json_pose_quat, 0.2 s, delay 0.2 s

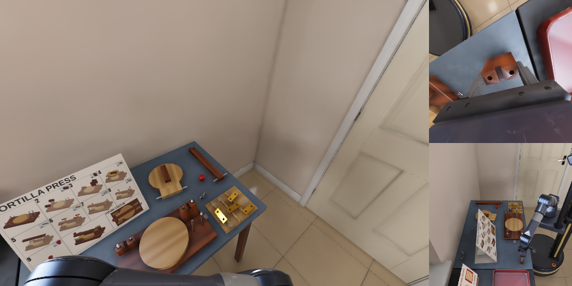R 159 596 877, 0 0 -100, -22 97 0, 69. Base. Camera 24 135 1566, 77 -20 -61, -25 -97 0
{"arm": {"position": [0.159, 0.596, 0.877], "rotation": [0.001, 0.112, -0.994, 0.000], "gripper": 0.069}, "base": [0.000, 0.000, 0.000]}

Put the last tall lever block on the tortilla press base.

{"arm": {"position": [0.170, 0.572, 0.910], "rotation": [0.001, 0.116, -0.993, 0.001], "gripper": 0.059}}
